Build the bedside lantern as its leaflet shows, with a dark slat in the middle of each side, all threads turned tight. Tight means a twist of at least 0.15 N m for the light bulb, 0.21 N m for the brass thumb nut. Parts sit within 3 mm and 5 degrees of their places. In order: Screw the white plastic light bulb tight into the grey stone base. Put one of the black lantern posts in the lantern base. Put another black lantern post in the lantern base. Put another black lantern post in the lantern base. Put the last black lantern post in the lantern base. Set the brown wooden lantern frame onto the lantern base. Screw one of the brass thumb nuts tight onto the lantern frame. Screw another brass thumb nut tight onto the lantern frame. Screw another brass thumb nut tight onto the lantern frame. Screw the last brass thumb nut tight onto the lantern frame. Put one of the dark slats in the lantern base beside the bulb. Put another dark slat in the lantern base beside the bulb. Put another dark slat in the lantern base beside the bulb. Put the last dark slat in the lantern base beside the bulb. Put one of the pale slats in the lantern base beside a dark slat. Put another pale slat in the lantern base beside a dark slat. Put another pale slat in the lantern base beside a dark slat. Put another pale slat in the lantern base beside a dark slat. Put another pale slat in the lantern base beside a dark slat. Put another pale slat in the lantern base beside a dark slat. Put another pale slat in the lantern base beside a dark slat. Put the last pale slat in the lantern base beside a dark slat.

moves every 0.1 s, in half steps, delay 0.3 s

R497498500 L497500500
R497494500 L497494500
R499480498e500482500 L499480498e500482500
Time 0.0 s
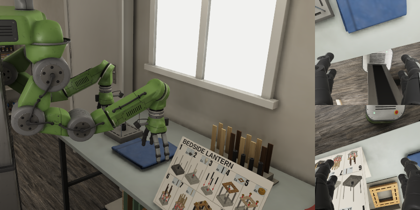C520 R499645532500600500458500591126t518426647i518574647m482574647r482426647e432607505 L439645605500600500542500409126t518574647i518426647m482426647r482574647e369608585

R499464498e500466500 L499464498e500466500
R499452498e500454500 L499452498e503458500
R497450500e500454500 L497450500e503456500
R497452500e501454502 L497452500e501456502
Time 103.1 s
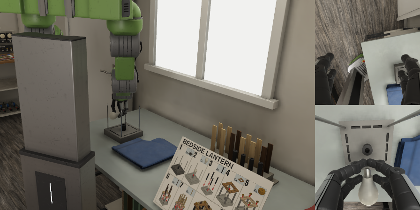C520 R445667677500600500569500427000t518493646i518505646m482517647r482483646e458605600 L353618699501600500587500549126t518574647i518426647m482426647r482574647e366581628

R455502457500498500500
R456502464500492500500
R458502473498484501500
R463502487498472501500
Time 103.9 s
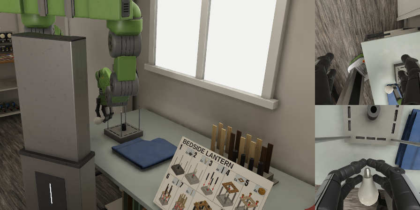C520 R427668663500600500577500436000t518493646i518505646m482517647r482483646e454609591 L353618699501600500587500549126t518574647i518426647m482426647r482574647e366581628

R465502511501450502500
R468502509500456500500t500502499
R472504508500462500500
R480514507501470502500
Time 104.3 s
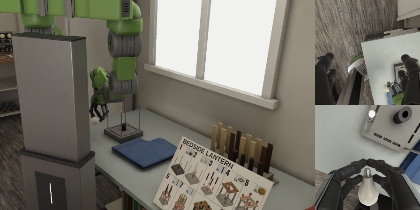C520 R419668667500600500595500467000t518493646i518505646m482517647r482483646e449606595 L353618699501600500587500549126t518574647i518426647m482426647r482574647e366581628

R485526505501478502500
R493536501501488502500i500497499
R499538498
R502534496
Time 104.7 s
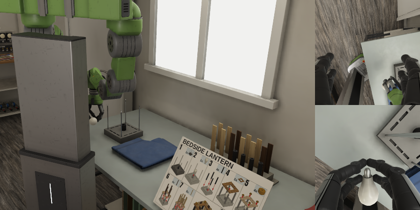C520 R412670669500600500600500496000t518492646i518505646m482517647r482483646e446603599 L353618699501600500587500549126t518574647i518426647m482426647r482574647e366581628

R502524499
R500514497500500500500
hold
hold
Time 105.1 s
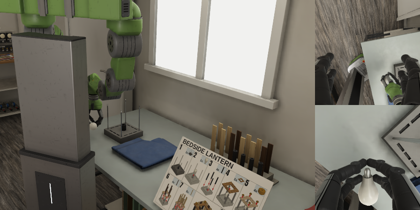C520 R411678669500600500600500502000t518492646i518506646m482517647r482483646e445604600 L353618699501600500587500549126t518574647i518426647m482426647r482574647e366581628

hold
hold
hold
hold
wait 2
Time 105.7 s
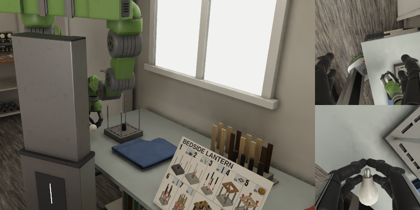C520 R411680669500600500600500502000t518492646i518505646m482517647r482483646e445605601 L353618699501600500587500549126t518574647i518426647m482426647r482574647e366581628

Ri500496498
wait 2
R503516497
R503534497
R500544497
R500546497
R500546497
R502540499
